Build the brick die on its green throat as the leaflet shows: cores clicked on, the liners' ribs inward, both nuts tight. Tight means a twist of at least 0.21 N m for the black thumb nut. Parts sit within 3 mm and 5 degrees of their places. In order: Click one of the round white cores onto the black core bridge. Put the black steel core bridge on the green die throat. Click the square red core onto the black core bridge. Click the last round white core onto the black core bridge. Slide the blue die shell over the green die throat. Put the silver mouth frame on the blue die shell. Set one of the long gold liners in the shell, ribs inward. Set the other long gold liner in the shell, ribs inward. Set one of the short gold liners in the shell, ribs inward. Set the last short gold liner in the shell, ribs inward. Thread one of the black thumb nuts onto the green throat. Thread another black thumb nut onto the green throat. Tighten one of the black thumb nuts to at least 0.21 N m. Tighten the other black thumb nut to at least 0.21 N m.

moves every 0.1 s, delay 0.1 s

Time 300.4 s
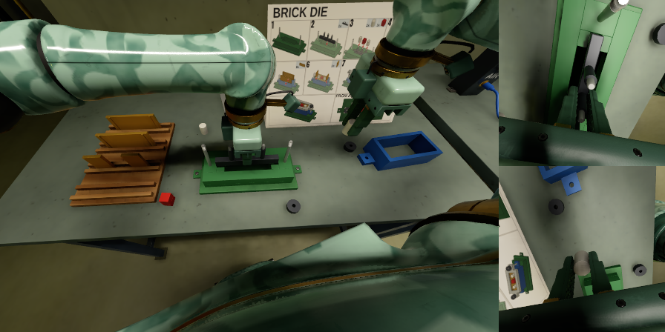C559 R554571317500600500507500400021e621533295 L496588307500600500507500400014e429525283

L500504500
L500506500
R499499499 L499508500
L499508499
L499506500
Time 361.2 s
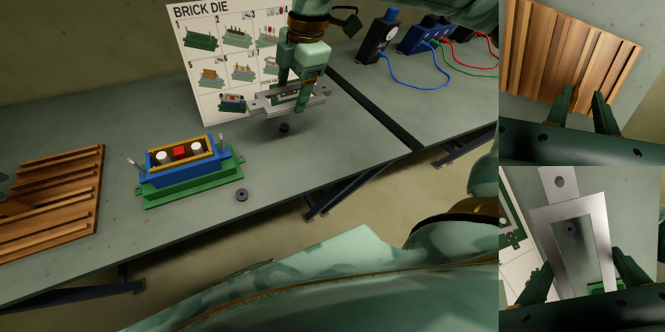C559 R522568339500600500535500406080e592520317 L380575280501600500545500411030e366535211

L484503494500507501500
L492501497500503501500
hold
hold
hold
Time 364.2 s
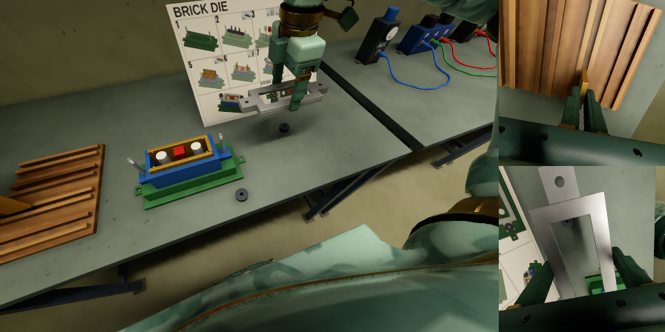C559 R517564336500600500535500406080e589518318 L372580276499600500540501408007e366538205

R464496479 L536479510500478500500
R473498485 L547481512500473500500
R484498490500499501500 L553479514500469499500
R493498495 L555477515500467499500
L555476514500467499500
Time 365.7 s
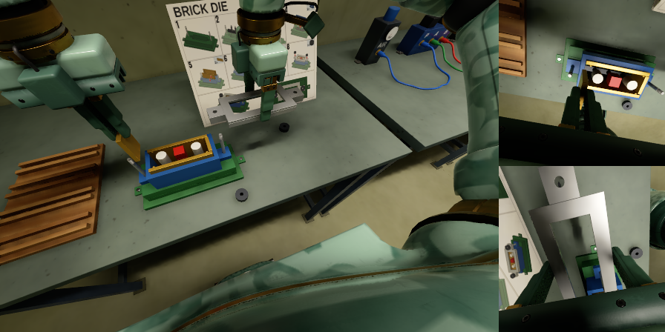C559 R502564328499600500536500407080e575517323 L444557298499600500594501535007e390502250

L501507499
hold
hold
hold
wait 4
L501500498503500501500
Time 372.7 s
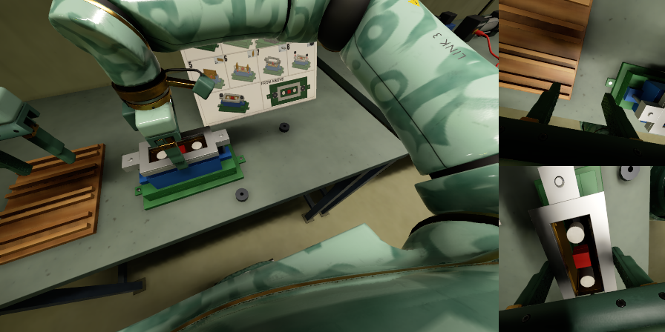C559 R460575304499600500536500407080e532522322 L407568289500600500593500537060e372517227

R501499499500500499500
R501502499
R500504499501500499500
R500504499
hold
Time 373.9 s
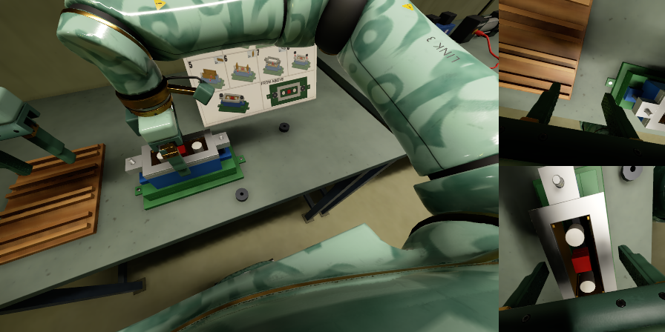C559 R460577304500600500536500407100e531523322 L407568290500600500593500537060e371517227

R509478505500495500500 L507498499
R519473511500489500460 L515498500499499500500
R532478520500481500500e533487505 L528497500499497500500
R543489527499474500500e544493507 L541497499500495500500
R549501531499470500500e551499507 L552497499500494500500e515487527
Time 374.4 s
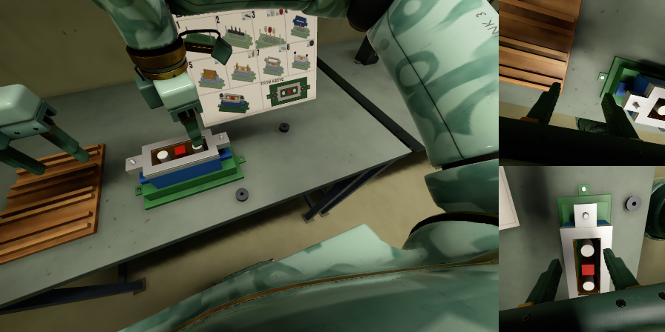C559 R471567312500600501556501417060e540516323 L416568290500600500592500540060e373514230

R551511532500469499500 L559497499500493499500
R551520532500470499500 L562500499500492499500
R550524531500470499500 L562503499500493500500
R549527530500470499500 L562505499500493500500
R548527529500471499500 L561508499500493499500
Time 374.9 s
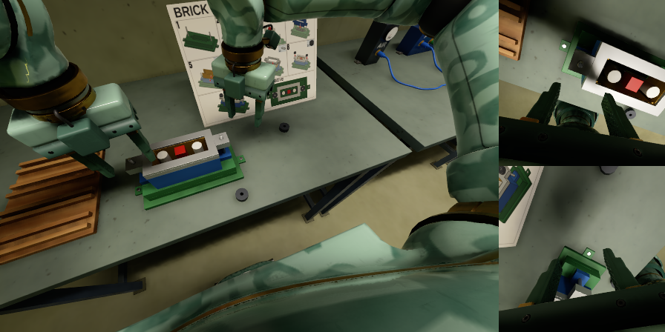C559 R498575329500600500592500461060e568518325 L448568290499600500586501552060e387505249

R546527528500472500500 L558515500500493499500
R543526527500473500500 L555523500501493499500
R537522524500477499500 L552532499501494499500
R529517519500482499500 L548537499500495498500e542519532
R520512512501488500500 L541536500500495498500e536520526
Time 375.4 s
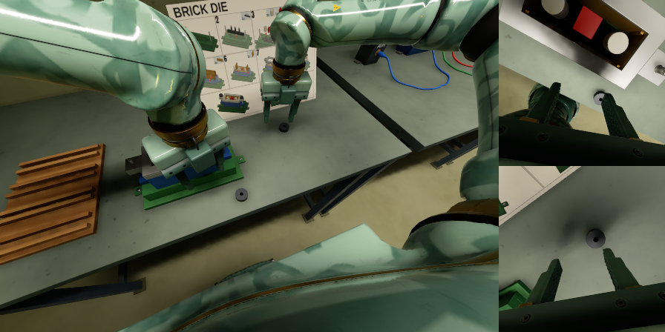C559 R520589344500600499600500509060e587525321 L478580290499600500578501562060e411502268

R512507507501493500500 L534531500501496499500e532518520
R505502502 L524522499501498499500
R501500500500499500500 L514514500501499499500
L505507501
L501501500
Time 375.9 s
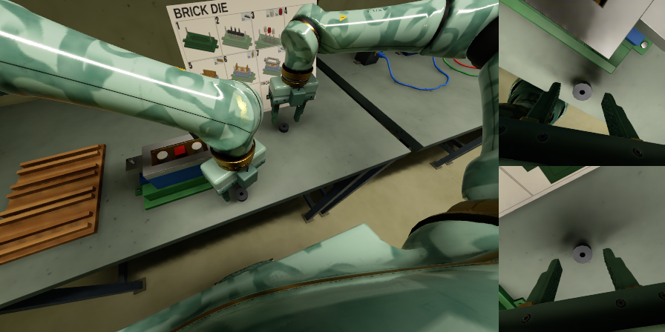C559 R525593348500600500598500519060e591527319 L492594291500600500575500566060e427511278

hold
hold
R501507498 L503507497
R501515497 L505514495
R501518498 L504517496
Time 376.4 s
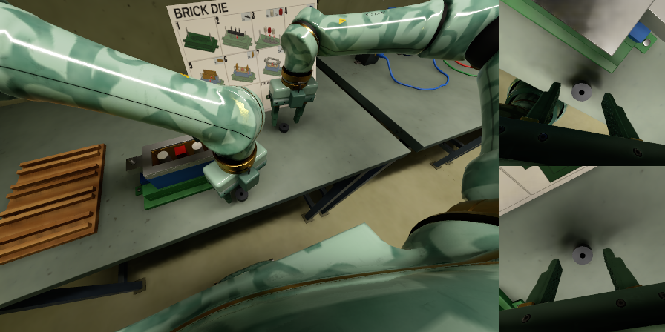C559 R525595347500600500598500519060e591527320 L493596290500600500575500566060e427512279

R501516499 L502515498
R500510499 L501509499
R500503499500500500460 L500503500500499500460
R500500499500500500460 L499500500500499500460
R500500499500500500460 L500500499500500500460
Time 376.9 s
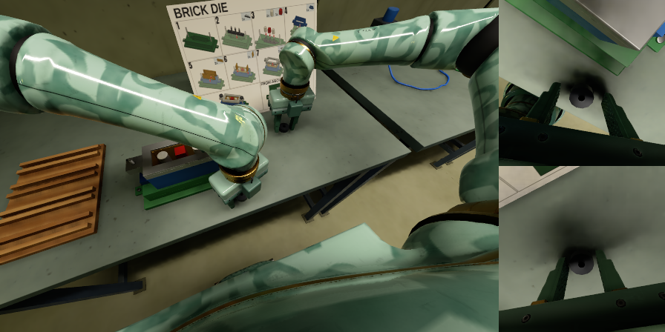C559 R525601347500600500598500519031e591530320 L494602289500600500575500566046e429516281

L500501499500500500469
hold
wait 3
L499494500
L498486500
L492474501500498500500
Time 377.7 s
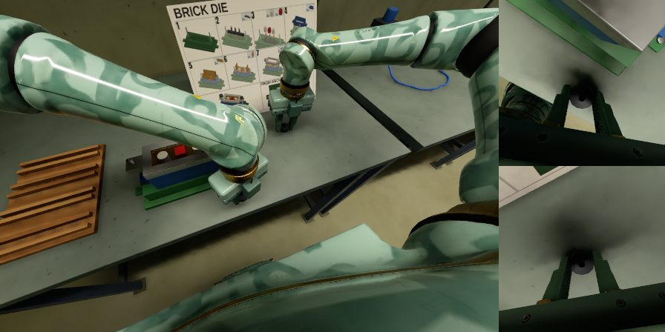C559 R525601347500600500598500519031e591530320 L493601289500600500575500567031e429515280

L484464501500496500500
L475456503500493500500
L467452504500491501500
L461454505499489501500e465475471
L456458506499488500500e463482469
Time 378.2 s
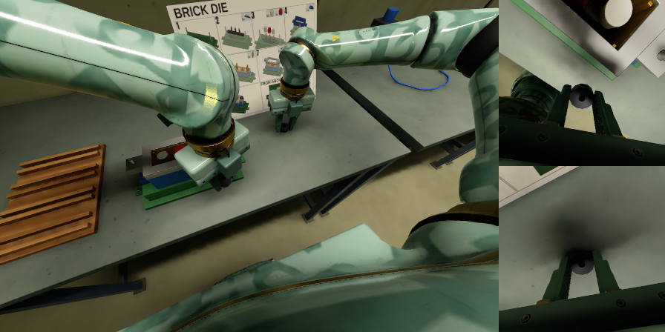C559 R525601347500600500598500519031e591530320 L483581291500600501568499574031e418501271

L450466507500487500500e462487467
L446475507500485501500e463492467
L443487507499484501500
L443496508499484501500
L451503507500487501500
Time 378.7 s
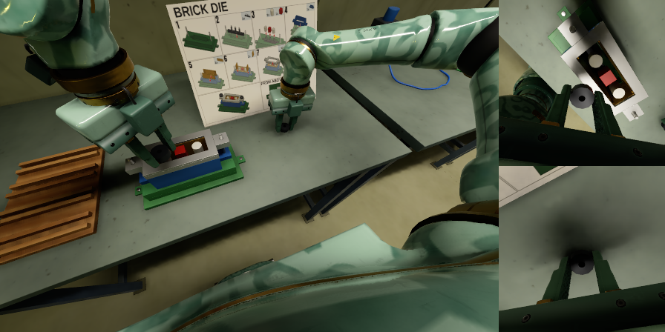C559 R525601347500600500598500519031e591530320 L455565294501600500546500589031e397496253

L462507505500490501500
L477510503500493501500
L490511501
L497507500
hold
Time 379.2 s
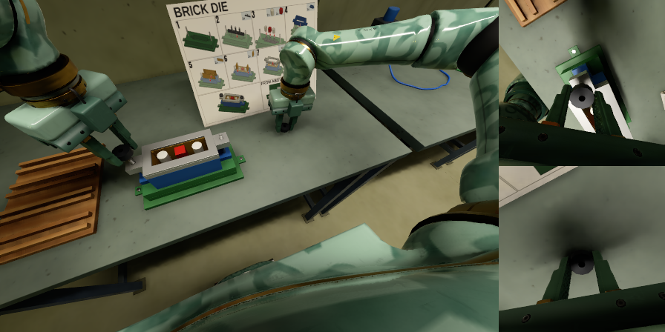C559 R525600347500600500598500519031e591530320 L438569296500600500531500595031e388500246

hold
L501501499
L501503499
L500503500
L500503500
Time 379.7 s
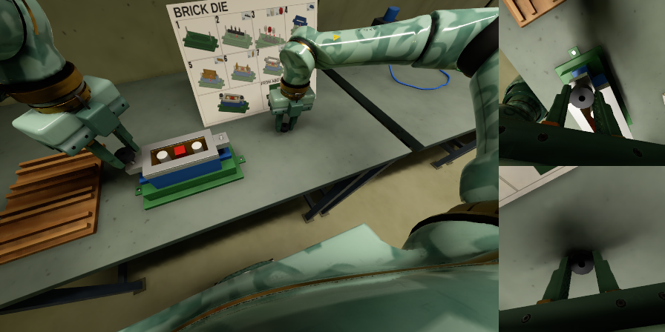C559 R525601347500600500598500519031e591530320 L438570296500600500531500595031e388501247

L500503499
L500504499
L500504500
L500503500
L500502499
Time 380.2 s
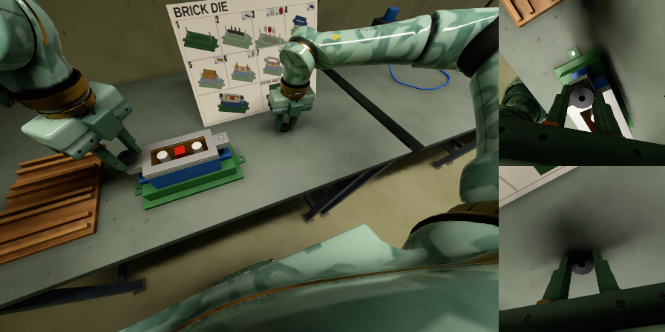C559 R525601347500600500598500519031e591530320 L438573296500600500531500595031e388502247

L500501499
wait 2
R500494499
R498487498500499500500
R491479493500495500500
R482473486500491500500
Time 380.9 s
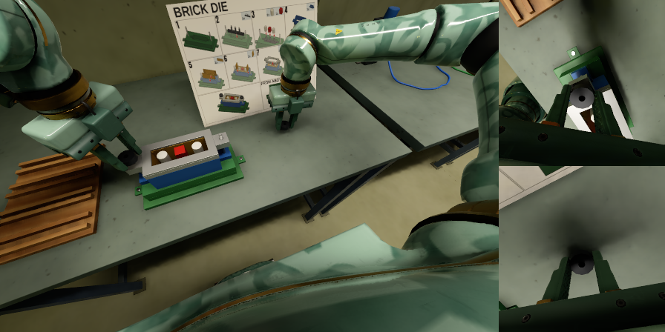C559 R525597346500600500598500520031e591529320 L438573296500600500531500595031e388502247

R472469479500487500500
R464469473500483500500
R461468470500481500500
R460467470500480500500
R461466470500480500500
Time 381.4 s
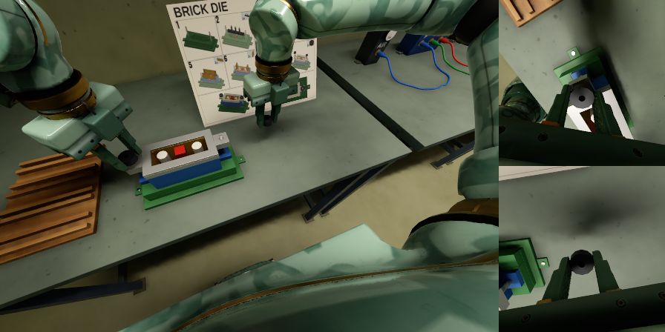C559 R507580332500600501588500548031e581520322 L438573296500600500531500595031e388502247

R462466470499481501500
R462471471499481501500
R464479472500482500500
R470489477500486500500
R478498483500489501500
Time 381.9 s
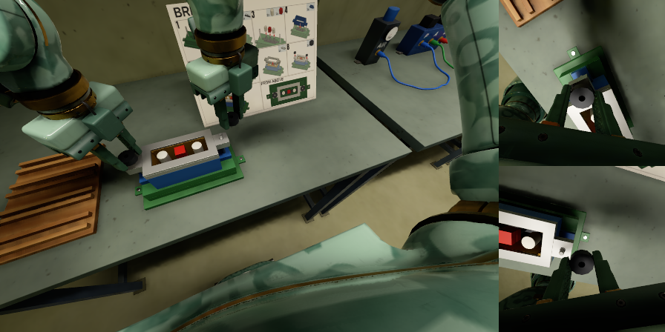C559 R487565316501600501565499576031e561509322 L438573296500600500531500595031e388502247

R487506490
R495510496500498501500
R499507499
hold
hold
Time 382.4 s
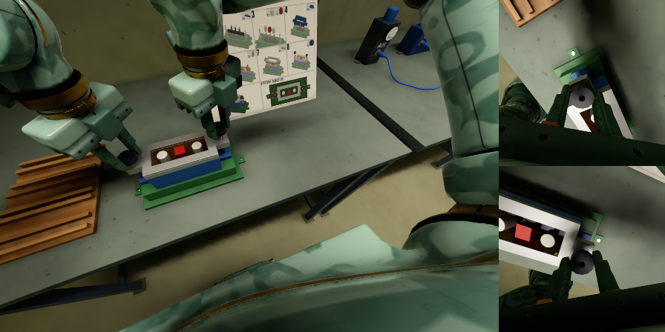C559 R482568313499600500559500581031e554510323 L438573296500600500531500595031e388502247

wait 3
R501500500
hold
R500499500
hold
hold
R500501500
R500503501500500499500
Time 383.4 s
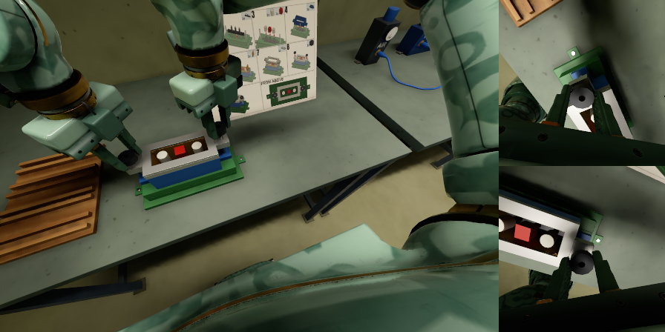C559 R482569313499600500559500581031e554510323 L438573296500600500531500595031e388502247

R500504500
R500503500
R500503500
R500504500
R500505500
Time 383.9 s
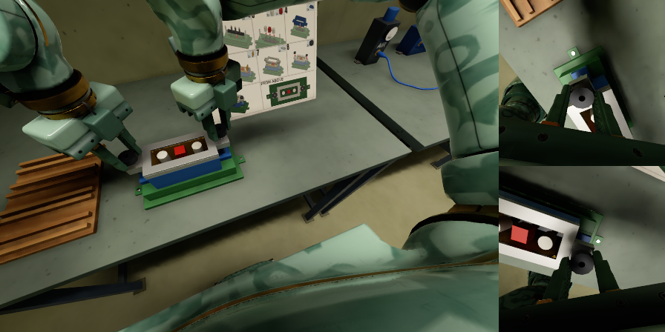C559 R482571313500600500559500581031e554511323 L438573296500600500531500595031e388502247

R500504500
hold
hold
R500500500500524500500 L500501499501524500500
R500501500500549500500 L500501499501549500500
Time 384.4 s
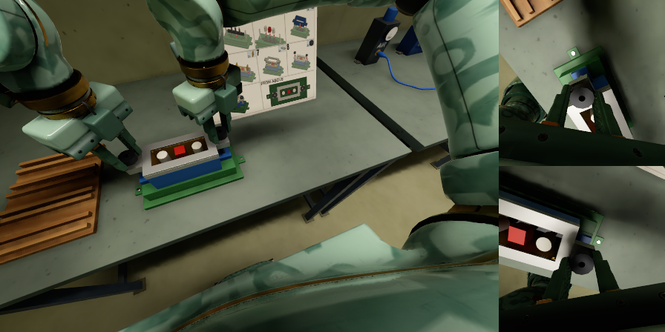C559 R482572313500600500563500578031e554512324 L438573296500600500536500593031e388502247

R500501501500557500500 L500501499500557500500
R500501501501558500500 L500501499500558500500
R500501501501558500500 L500501499500558500500
R500501501501558500500 L500501499500558500500
R500500501501559500500 L500501499500559500500
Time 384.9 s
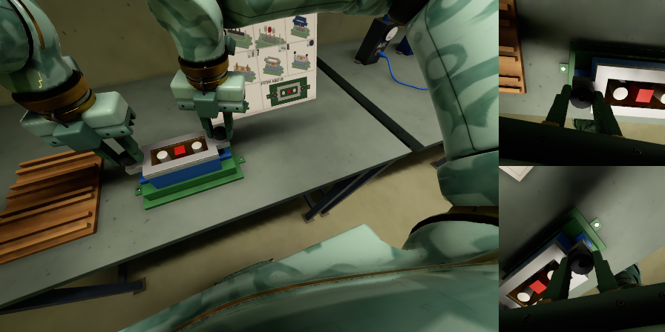C559 R482572313500600500598500482031e554515325 L438573296500600501599500513031e384512249

R500500501501559500500 L500501499500559500500
R500500501500558500500 L501501499500558500500e497525506
R500500501500558500500e499512503 L501501500500558500500
R500500501501558500500 L501501500500558500500
R500500501501559500500 L501501500500559500500
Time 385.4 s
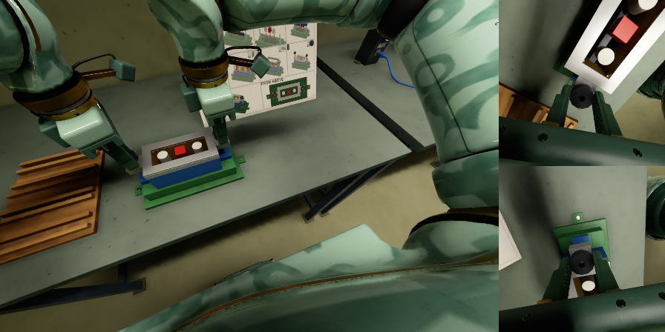C559 R482572313500600500529500404031e554519326 L438573296500600500557501418031e381524252

R500500501501559500500 L501501499500559500500
R500500501501558500500 L501501499500558500500
R500500501501558500500 L501501499500558500500e502524505
R500500501501558500500 L501501499500559499500
R500500501501559500500e497515502 L501501499500559499500e503518504
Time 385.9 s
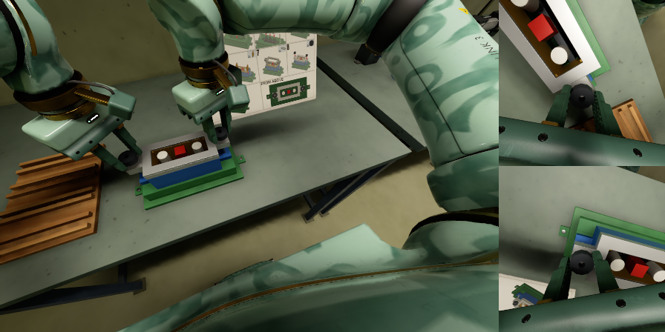C559 R482573313500600499427500431031e553525327 L438573296499600500452500412031e382535255

R500500501501559500500 L502501499500558500500e501508502
R500500500501558500500 L502501499500558499500e500503500
R500500500501558500500 L501501499500559499500e500501500
R500500500500558500500 L501501499500558500500e500502500
R500500500500558500500 L501501499500558499500e500503500
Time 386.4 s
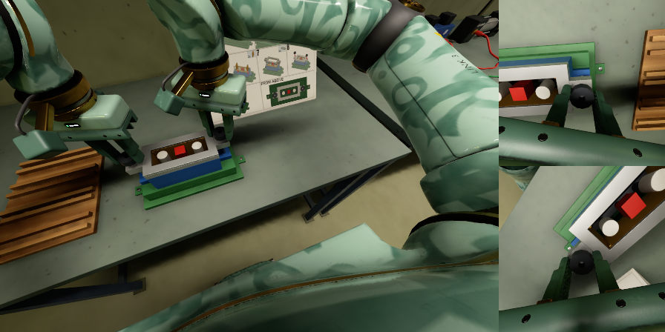C559 R482572313500600500406500533031e552532328 L438573297499600500400499503031e383539256

R500500500500559500500 L501501499500559499500e500502500
R499500500500559500500e497511500 L501501499500559500500e500502500
R499500500500558500500 L501501499500558500500e500502500
R499500501500554500500 L501501499500554499500
R499500501500534501500 L501501499500534499500e501506501
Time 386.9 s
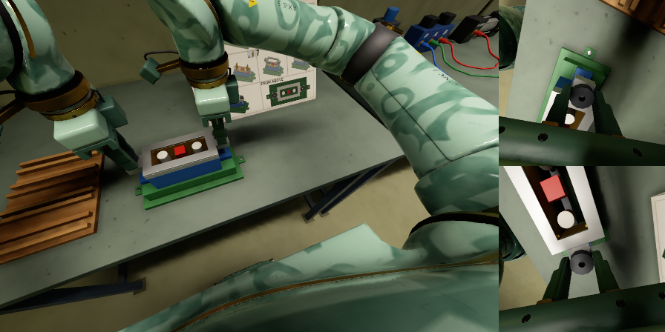C559 R482572313501600500486500599031e550539328 L438573296499600500456499590031e383540256

hold
R499500501500502500500 L501501499500503500500
L501501499500501500500
hold
R499501501501496501513 L501501499500496500513
